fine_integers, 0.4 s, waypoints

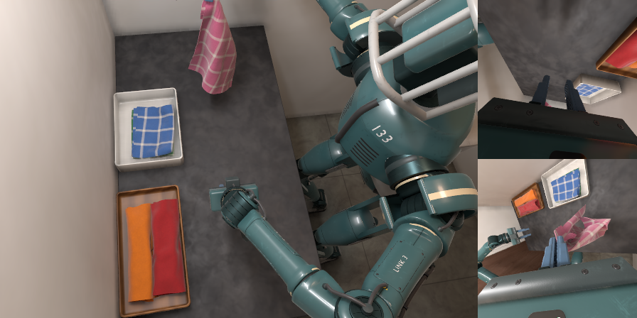R 431 -355 413, 21 47 -86, -2 -87 -48, 3. L 430 51 163, -1 -54 -84, 100 0 -1, 31. Camera 511 372 1063, -12 -40 -91, -99 15 6
43139,-35461,41286,-26244,1010,-2743,254,43012,5107,16312,19028,19006,-5708,3058

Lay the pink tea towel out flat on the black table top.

45086,-20903,44486,-24928,-5433,-2763,0,43544,-1409,18429,14770,17512,-7541,3058
